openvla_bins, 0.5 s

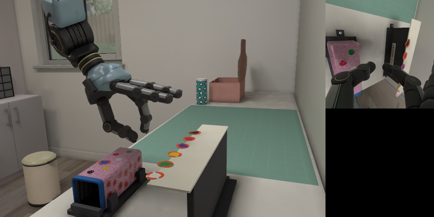R -61 48 649, 58 81 -6, 72 -55 -43, 16, tips 0 -22 175, 30 124 158, 0 17 177, -30 124 158. Camera 341, -4 -98 -22

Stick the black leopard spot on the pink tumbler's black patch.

183 122 135 100 144 63 30 128 128 128 128 128 128 128 130 129 128 128 127
